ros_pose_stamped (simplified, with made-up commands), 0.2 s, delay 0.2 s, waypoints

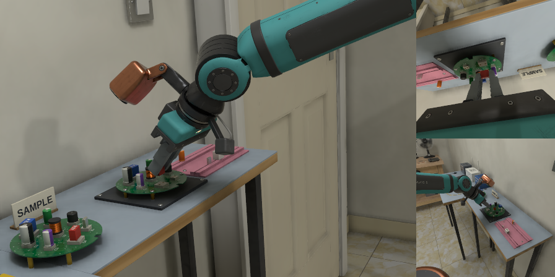R 652 97 62, 64 -6 -77, 9 100 0, 17. Camera 151 875 342, 44 -86 -25, -89 -44 -7
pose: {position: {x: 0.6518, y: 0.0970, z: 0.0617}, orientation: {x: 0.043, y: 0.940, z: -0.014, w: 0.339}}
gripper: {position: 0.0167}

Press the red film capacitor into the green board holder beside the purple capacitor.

pose: {position: {x: 0.6500, y: 0.0961, z: 0.0577}, orientation: {x: 0.037, y: 0.940, z: -0.015, w: 0.339}}
gripper: {position: 0.0003}
